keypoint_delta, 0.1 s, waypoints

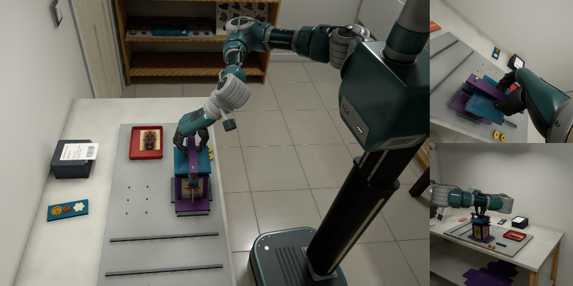R -24 697 655, 1 100 -1, -100 1 -9, 25, tips 15 26 124, 24 66 125, 7 66 125, -10 43 57, -22 42 51. Base. Camera 916, 4 71 70, 100 -6 0

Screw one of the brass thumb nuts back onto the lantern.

R499493500506500500497500499t500499500i500503500m500503500r500499503l500500503 B500500500
